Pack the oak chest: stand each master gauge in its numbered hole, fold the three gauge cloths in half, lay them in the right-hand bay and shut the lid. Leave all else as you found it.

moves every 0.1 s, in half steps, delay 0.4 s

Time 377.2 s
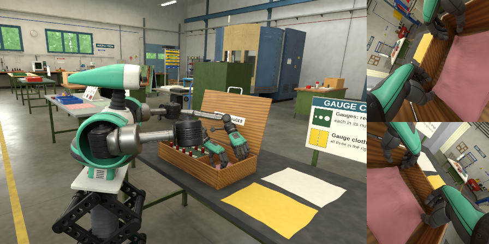C513 R547620515510599488593487466026t515526624i521567625m504567625r488568621l473570610e507556447 L578621546526597501478505597026t515473624i521432626m504432625r488432621l472430609e484566594

hold
hold
hold
R488490504505498504500t500497500i500504500m500504500r500504500l500504500 L484488505499492508500t500503500i500498500m500498500r500497500l500497500
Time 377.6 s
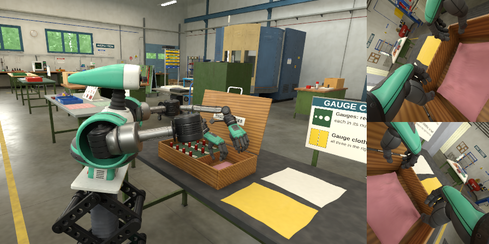C513 R546609516509599489593488466026t515526624i521567625m504567625r488568621l473570610e506551447 L577609547524597501476505597026t515473624i521432626m504432625r488432621l472430609e483562596

R480478510508496507500t500491500i500509500m500509500r500509500l500509500 L469478512498482517500t500509500i500492500m500492500r500492500l500492500
R476474511509496508500t500486500i500514500m500514500r500513500l500511500 L461472518498478520500t500514500i500487500m500487500r500488500l500488500e480474523
R475476514509496508500t500483500i500516500m500516500r500514500l500516499 L459474516496478521500t500517500i500484500m500484500r500486501l500484500e477476523
R475478514509496508500t500483500i500517500m500517500r500517500l500514498 L462476517496480521500t500518500i500483500m500483500r500484500l500485498e478480520
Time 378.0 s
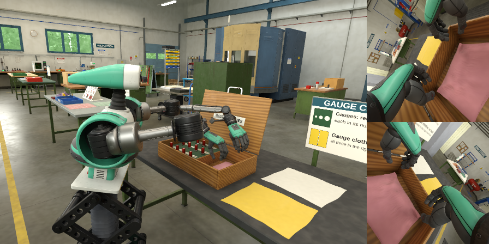C513 R546608517509599489593488466026t515526624i521567625m504567625r488568621l473570610e506551447 L577609547524597501476505597026t515473624i521432626m504432625r488432621l472430609e483562596

R478478514508496507500t500482500i500517500m500517500r500516500l500513497 L465478514496480518500t500518500i500483500m500483500r500482500l500486496
R483484508506498505500t500485499i500513500m500514500r500513500l500510496 L475484510498486514500t500515500i499486500m500485500r500484500l501491496
R489490506505498504500t500491500i500508500r500509500l500508497 L482490506497490510500i499491500r500490500
R494496502l500505498 L492494503l500495497
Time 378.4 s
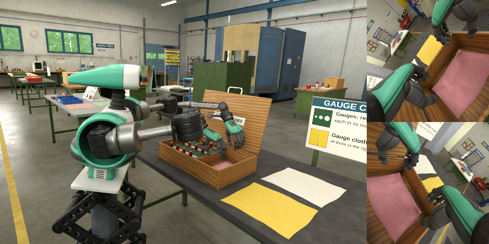C513 R542605519505600494595493468049t515515624i521579625m504579625r488579621l473580610e506550445 L570605550513599502464503593047t515484624i521422626m504422625r488422621l472419610e479558600

hold
R500500500 Ll499496498
hold
hold
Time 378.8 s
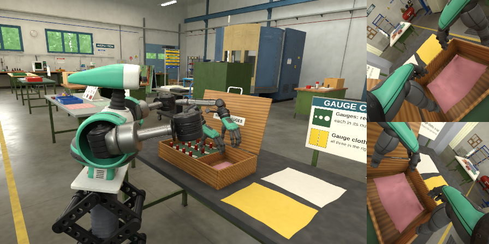C513 R538601521501600500595499470093t515493624i521600625m504600625r487599622l472599605e506549444 L563601552501600500452500588093t515507624i521399626m504400626r487399622l473403606e476556603

B503495498
B509488494
B517478489
L505502491501500502500 B523469485
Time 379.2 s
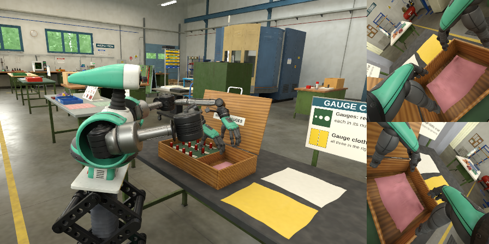C513 R538601522500600500596500470094t515492624i521601625m504601625r487601622l472601604e506549444 L563601553500600500452500588093t515508624i521400626m504399626r487399622l473402606e475556603

L507502492 B529461481
B532456479
B535453477
B536451476
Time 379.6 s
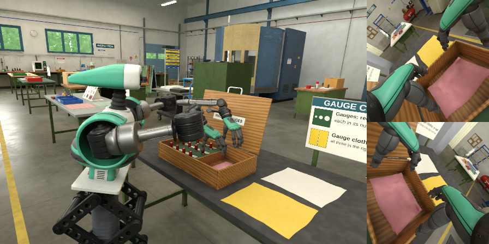C513 R539601519501600500595499469094t515492624i521601625m504601625r487601622l472601604e509549439 L565601549501600499453501588093t515508624i521400626m504399626r487399622l473401605e481556598

B536451476
B534453477
B531457479
B527463482
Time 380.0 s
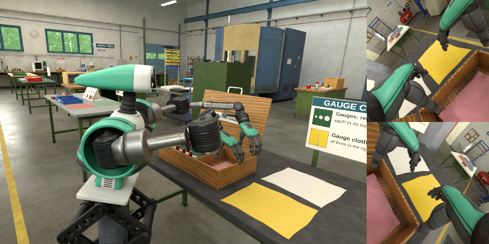C513 R557601492500600500593500463094t515492624i521601625m504601625r487601622l472601604e519549417 L584601521500600500458500591093t515508624i521400626m504399626r487399622l473401605e500556578

B522471485
B516479489
B509488494
hold
